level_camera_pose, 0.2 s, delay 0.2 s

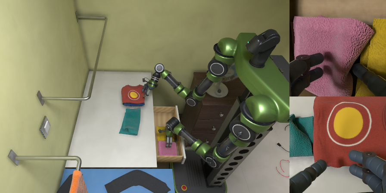R 52 1173 1119, -47 88 -1, -2 0 100, 32, tips 0 -25 145, 12 24 146, -12 24 146. L 240 1374 786, -3 92 -38, -2 38 93, 42, tips 0 30 145, 12 -28 147, -12 -28 147. Base. Camera 2075, 3 73 68, 100 -5 0
R513793530453588499498500600032t500500500i500500500m500500500 L560844447497592462498538593042t500500500i500500500m500500500 B500500500

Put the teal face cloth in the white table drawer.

Ri500501500m500501500 L560842448497592462498538592041i500500499
